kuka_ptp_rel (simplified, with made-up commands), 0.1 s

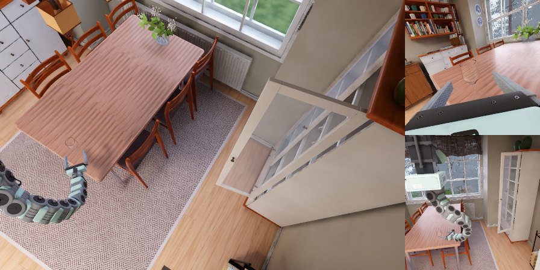R joints -61 -16 16 18 35 17 6, 388 64 137, 60 78 -18, 79 -61 1, 110. Torso joints 448. Base. Camera 286 -880 1763, 39 16 -91, 51 -86 7

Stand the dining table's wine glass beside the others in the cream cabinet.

PTP_REL {A1 -0.46, A2 -0.04, A3 -0.18, A4 0.04, A5 0.35, A6 0.01, A7 -0.42}
